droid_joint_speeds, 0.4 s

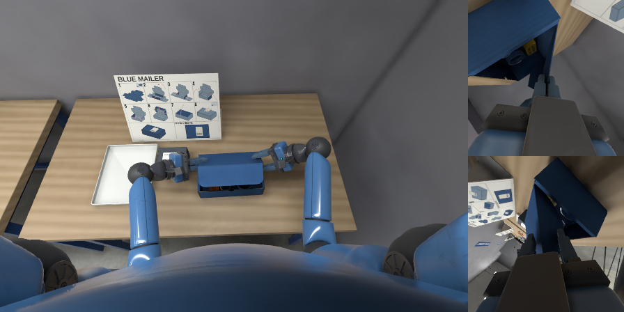R joints 9 0 101 49 -95 41, 466 -109 148, 16 74 -65, -62 -44 -65, 46. L joints 12 -7 101 63 -79 50, 468 98 155, 39 -81 -44, 72 -2 69, 8. Torso joints 819. Base. Head -2 61. Camera 93 -3 877, 48 -2 -88, -3 -100 0

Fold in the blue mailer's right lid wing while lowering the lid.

[-0.07, -0.20, 0.17, -0.21, 0.26, -0.56, 0.52, 0.07, -0.16, -0.15, 0.33, 0.25, -0.82, 1.00, 0.000, 0.000, 0.000, 0.000, 0.00, 0.00]
